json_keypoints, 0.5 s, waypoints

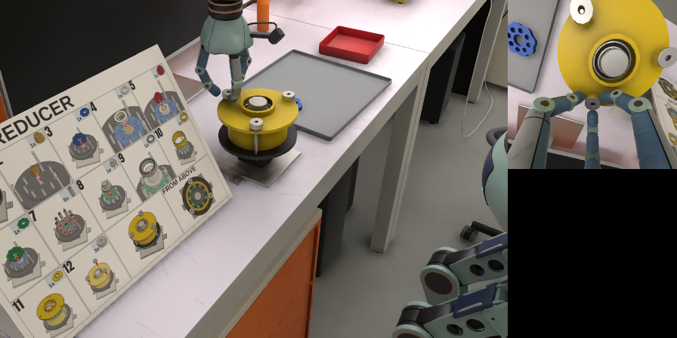R 523 176 141, 0 0 -100, 11 99 0, 28, tips 0 -22 147, 19 11 146, -19 11 146. Base. Camera -3 918 657, 42 -67 -61, -85 -53 0
{"arm": {"points": [522.3, 176.4, 261.4, 519.9, 152.5, 141.4, 525.2, 200.4, 141.4], "thumb": [0.0, -22.1, 146.6], "index": [19.3, 10.6, 146.0], "middle": [-19.0, 11.4, 146.3]}, "base": [0.0, 0.0, 0.000]}

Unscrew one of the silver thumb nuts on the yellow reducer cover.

{"arm": {"points": [521.4, 177.6, 262.0, 498.7, 169.0, 142.0, 544.3, 185.2, 142.0], "thumb": [0.0, -22.3, 146.6], "index": [19.2, 11.6, 147.0], "middle": [-19.2, 11.4, 146.3]}, "base": [-0.1, -0.2, 0.000]}
